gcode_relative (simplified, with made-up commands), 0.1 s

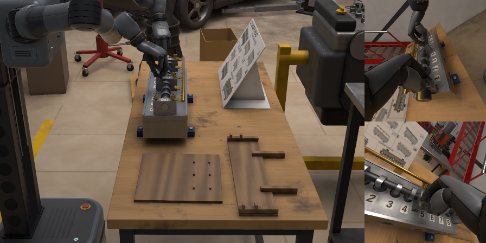R 518 -59 184, 7 -1 -100, 97 -22 7, 2, tips 12 38 123, 24 55 124, 6 59 125, -13 40 59. L 514 145 186, 2 -7 -100, -30 95 -7, 0, tips 20 -42 122, 24 -50 123, 6 -58 125, -13 -41 59. Base. Camera 617 -1826 865, 0 89 -45, 100 1 0

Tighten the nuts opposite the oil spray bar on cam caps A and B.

T1 G91 G1 X-0.1 Y-0.5 Z0.0 A-0.1 B0.1 C-5.3 S0.0
T1 M100 (ring) -0.1 1.0 -1.6
T2 G91 G1 X-0.5 Y-0.6 Z0.0 A-0.2 B0.0 C-5.3 S0.0
